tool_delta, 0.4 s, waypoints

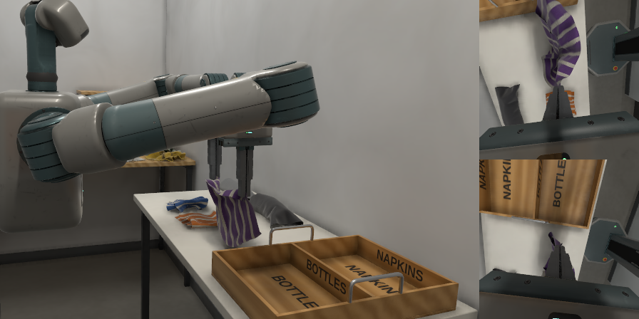R 21 260 1125, 2 100 1, -92 3 -39, 2. L -63 258 1320, 3 100 1, -91 3 -40, 2. Base. Camera 445, 1 16 99, 100 -4 0

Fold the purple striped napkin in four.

R506544433496500500498 L489543434496500501498 B500500500
